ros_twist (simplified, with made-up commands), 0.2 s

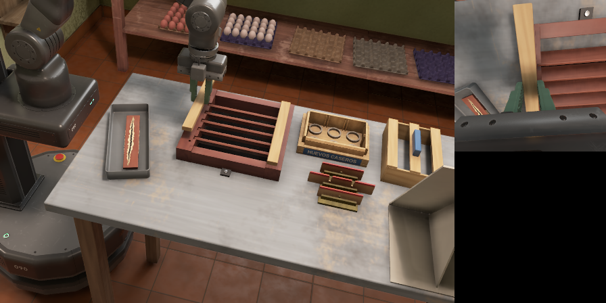R 553 -90 74, 0 -3 -100, 100 -2 0, 23. Base. Camera 766 -1039 808, -10 72 -69, 98 21 8

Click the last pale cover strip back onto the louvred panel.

twist: {linear: {x: 0.029, y: -0.098, z: -0.001}, angular: {x: 0.08, y: 0.00, z: -0.02}}
gripper: {position: 0.000}
cmd_vel: {linear: {x: 0.000, y: 0.000}, angular: {z: 0.00}}
